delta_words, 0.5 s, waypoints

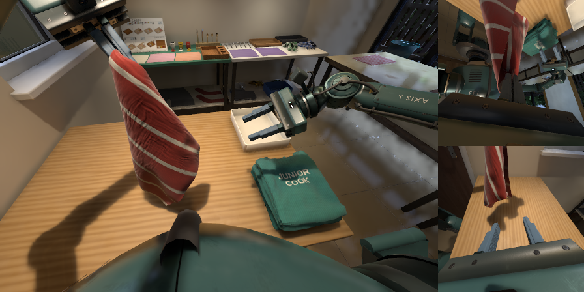R 83 266 325, -88 47 -3, -18 -27 95, 50. L -141 96 265, 59 71 -38, 71 -23 67, 2. Base. Head -10 46. Camera 1314, 0 72 69, 100 0 0

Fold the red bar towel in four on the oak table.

R right 1 down 1 tipnear 1 L right 1 down 2 near 1 cw 1 close 1 B500500500
